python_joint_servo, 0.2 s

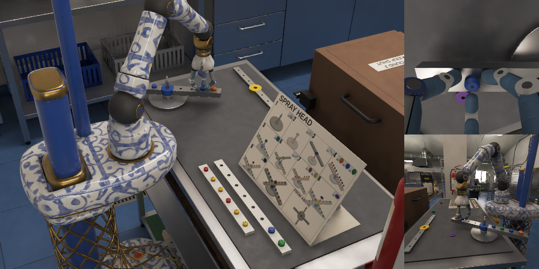R joints -38 36 -5 97 4 48 -87, 461 277 88, 0 0 -100, -49 87 0, 31, tips 0 -24 147, 20 12 146, -21 12 147. Torso joints 578. Base. Camera -294 -1322 1206, 34 72 -61, 90 -43 0
arm.servo_j([-0.662, 0.620, -0.079, 1.694, 0.062, 0.834, -1.523])
arm.gripper.move(0.031)
arm.move_thumb(0.000, -0.024, 0.147)
arm.move_index(0.020, 0.012, 0.146)
arm.move_middle(-0.021, 0.012, 0.147)
torso.move(0.578)
base.move(0.000, 0.000, 0.000)

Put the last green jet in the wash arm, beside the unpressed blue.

arm.servo_j([-0.662, 0.600, -0.078, 1.686, 0.059, 0.860, -1.521])
arm.gripper.move(0.032)
arm.move_index(0.021, 0.012, 0.146)
